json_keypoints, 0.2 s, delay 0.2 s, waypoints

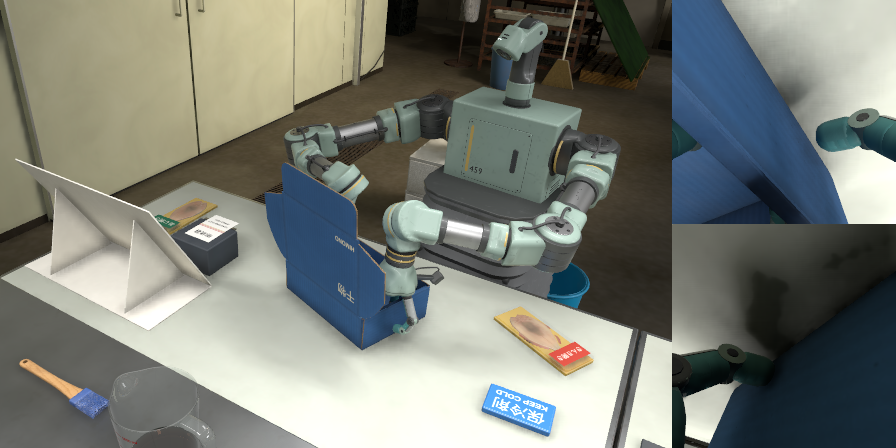R 533 -223 7, 42 -6 -91, 11 99 -1, 10, tips 0 -16 132, -5 5 130, -16 5 129. L 590 17 27, 13 -3 -99, 21 98 -1, 50, tips 0 31 133, 30 -19 134, -28 -18 133. Base. Camera 1427 499 803, -70 -52 -49, -61 79 4
{"right": {"points": [482.9, -216.0, 115.9, 531.3, -237.9, 7.2, 534.7, -208.0, 6.9], "thumb": [0.0, -15.6, 132.2], "index": [-4.8, 4.8, 129.5], "middle": [-15.9, 5.2, 128.7]}, "left": {"points": [574.1, 20.7, 146.4, 596.9, 50.9, 27.2, 582.3, -17.6, 27.6], "thumb": [0.0, 31.1, 132.5], "index": [29.6, -18.9, 133.5], "middle": [-27.7, -17.8, 132.8]}, "base": [0.0, 0.0, 0.000]}

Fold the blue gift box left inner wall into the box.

{"right": {"points": [480.5, -221.5, 99.6, 529.7, -236.2, -9.4, 531.7, -216.3, -9.3], "thumb": [0.0, -1.0, 122.7], "index": [-16.4, -9.3, 113.9], "middle": [-2.0, 1.1, 120.4]}, "left": {"points": [577.2, 24.6, 140.1, 598.0, 46.6, 21.1, 587.4, -4.1, 21.2], "thumb": [0.0, 28.2, 132.6], "index": [23.4, -12.6, 132.5], "middle": [-23.4, -13.1, 132.8]}, "base": [-0.1, -0.2, -0.001]}
